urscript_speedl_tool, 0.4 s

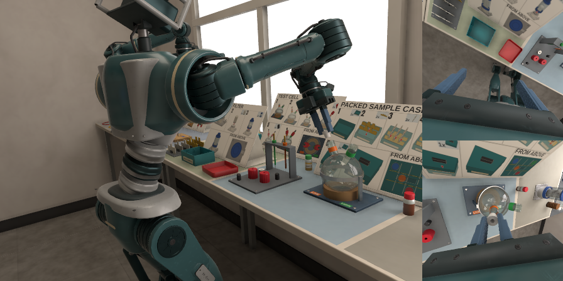R 346 239 1037, 22 91 -35, 62 -41 -67, 22. L -105 69 1374, 0 100 0, 72 0 -70, 110. Base. Camera 448, -2 23 97, 100 9 0

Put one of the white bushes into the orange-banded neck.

speedl(in_tool([-0.007, 0.005, 0.036, 0.01, -0.04, 0.01]), a=5) # right
rq_move(254) # right
speedl(in_tool([0.000, 0.000, 0.000, 0.00, 0.00, 0.00]), a=5) # left
rq_move(0) # left
set_base([0.000, 0.000, 0.000])
